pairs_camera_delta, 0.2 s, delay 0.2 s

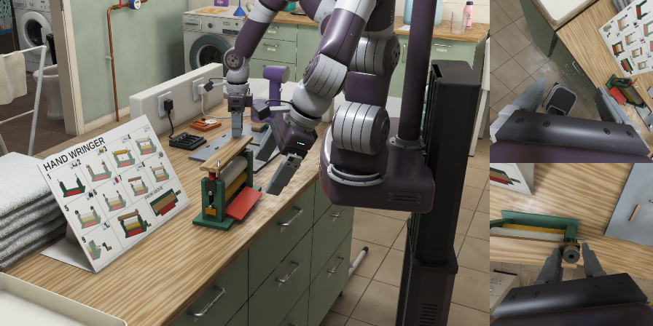R -23 -101 1796, -1 91 41, 7 -40 91, 40. L 46 16 1148, -42 75 51, -18 -62 77, 94. Base. Camera 836, 0 -92 -40

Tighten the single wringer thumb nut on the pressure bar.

R: position x=+0 y=+0 z=+0 rotation rx=+0.1 ry=-35.3 rz=-15.6 | L: position x=+0 y=+0 z=+0 | base forward=+0 left=+0 turn_left=+0.0
